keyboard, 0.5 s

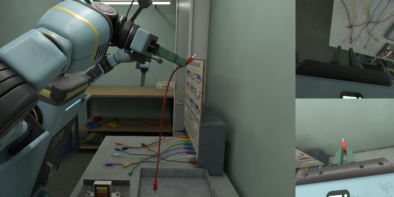R 79 15 540, 91 42 2, 1 1 -100, 11. L -29 156 1208, -12 99 0, 2 0 -100, 24. Base. Camera 508, 0 19 98, 100 0 0

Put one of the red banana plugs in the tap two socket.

R> x11 B -9 79 2.1
